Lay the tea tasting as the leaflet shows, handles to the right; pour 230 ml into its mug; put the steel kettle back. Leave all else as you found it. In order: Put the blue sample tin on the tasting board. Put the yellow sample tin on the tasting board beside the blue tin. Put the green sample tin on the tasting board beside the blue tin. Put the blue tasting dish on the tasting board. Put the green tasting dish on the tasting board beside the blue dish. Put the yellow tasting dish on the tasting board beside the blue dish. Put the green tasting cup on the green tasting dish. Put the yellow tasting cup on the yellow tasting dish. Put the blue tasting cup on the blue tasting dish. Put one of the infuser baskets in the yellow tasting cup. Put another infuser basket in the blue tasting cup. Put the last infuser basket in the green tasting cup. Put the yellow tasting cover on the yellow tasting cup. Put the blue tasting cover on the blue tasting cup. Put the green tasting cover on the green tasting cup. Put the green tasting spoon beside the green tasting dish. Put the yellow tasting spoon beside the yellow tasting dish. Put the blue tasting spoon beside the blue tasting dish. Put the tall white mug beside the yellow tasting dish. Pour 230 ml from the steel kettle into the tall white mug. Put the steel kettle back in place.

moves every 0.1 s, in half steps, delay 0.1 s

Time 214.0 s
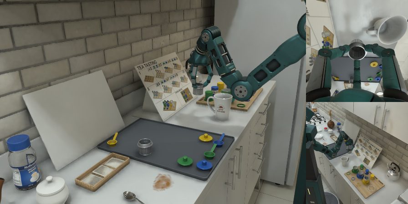C519 R547586566497600503546504411044t500471653i527515653m473516653e587584526

R573490586503528501500
R576494582502528499500
R579498580499528498500
R581502579496528498500
R584508576493530497500
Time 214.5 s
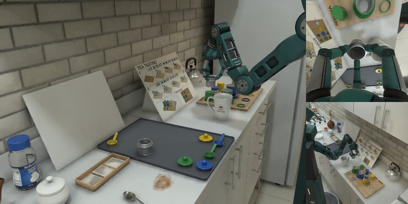C519 R567585588498600503523504403044t500471653i527515653m473516653e595582539

R583512575495528496500
R581512579498526497500
R577514581499526498500
R576516582500524500500
R571518582502522499500
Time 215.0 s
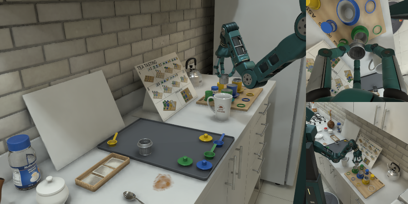C519 R588588607500600499498499400044t500471653i527515653m473516653e606579550

R570516581502520499500
R559518567502516499500
R540520546502512499500
R520520523
R507510507
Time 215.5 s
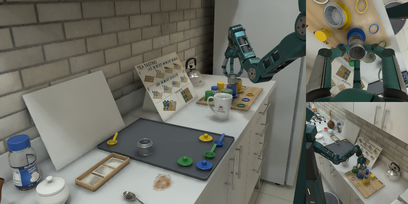C519 R603593624500600499484499401044t500471653i527515653m473516653e615575557

hold
hold
hold
hold
R500504500
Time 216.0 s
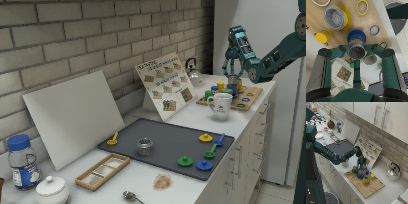C519 R603594624501600499484500401044t500471653i527515653m473516653e615576557

R498508501498500501500
R498512501
R499510503
R501512502
R500512500
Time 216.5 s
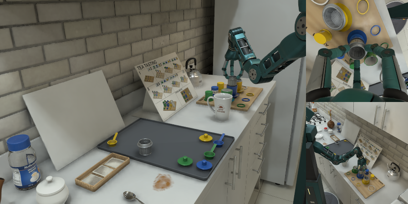C519 R603596625500600499484499401044t500471653i527515653m473516653e616576556

R501512497
R500510500i486493495m513493496
R500510500
R500510500i486493495
R500512500i486493495m513493495
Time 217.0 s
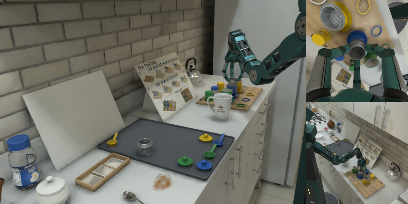C519 R603599625500600499484499401044t500471653i527515653m473515653e616577555

R500512500i486493495m513493495
R500512500i486493495m513493495
R500510500i486493494m513493495
R502510499i486493494m513493495
R502512499i486493495m513493495
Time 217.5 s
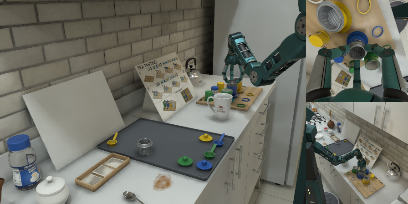C519 R603602625500600499484499401044t500471653i527515653m473515653e616579554

R500512500i486493495m513493495
R500510500i486493495m513493495
R500510500i486493495m513493495
R500510500i486494494m513493495
R500508500i486494494m513493495
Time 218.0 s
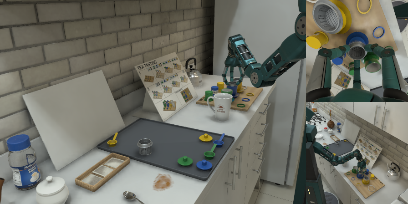C519 R603605625500600499484499401044t500471653i527515653m473515653e617580553

Ri486494495m513493495
Ri486494495m513493495
Ri486494495m513493495
Rt500507498i489495496m510495496
Rt500502499i496498499m503498499
Rt500499500i501500500m499500500
Rt500499500i501501500m499501500
Rt500498500i502501500m498501500
Rt500498500i502501500m497501500
Rt500494500i505503500m495503500
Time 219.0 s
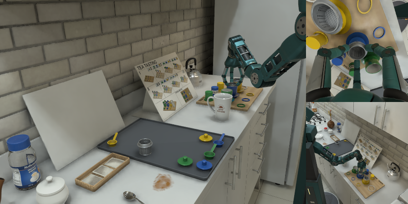C519 R603606625500600499484499401048t500468653i528516653m472516653e617580553

Rt500493500i506503500m494503500
hold
hold
hold
hold
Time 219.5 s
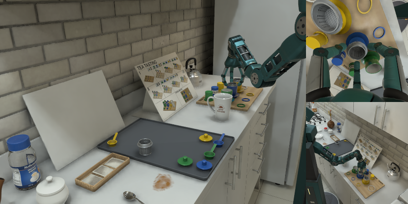C519 R603606625500600499484499401062t500461653i534520653m466520653e617580553

R499496498
R499478498
R491462494500498500500
R462464475500490500500
R429478454500482500500
R406492438500478500500
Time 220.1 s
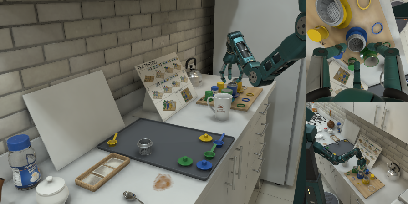C519 R598599622500600499488499401062t500461653i534520653m466520653e615579554

R400496432500476500500
R402500428497474499500
R407498428498474501500
R410500425498472501500
R410502423500472500500
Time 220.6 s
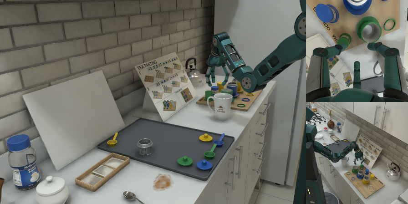C519 R573599604500600499510499401062t500461653i534520653m466520653e604582545

R411502420500472500500
R413502419498474501500
R416502416498474501500
R419504414498472501500
R422506410500472500500
